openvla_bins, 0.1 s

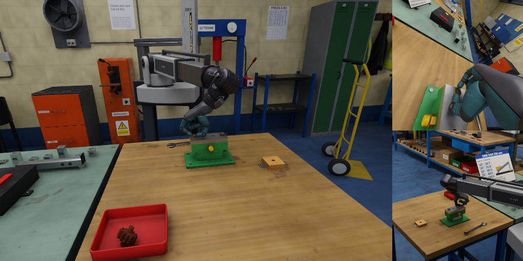R -7 25 773, 1 93 35, -98 -6 20, 0, tips 18 32 105, 19 62 105, 7 32 71, -8 28 66, -17 31 56. Base. Camera 394, -2 -93 -36

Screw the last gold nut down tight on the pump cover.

127 128 128 127 91 113 2 128 127 128 128 128 128 128 128 128 129 128 129 128 128 128 128 128 128
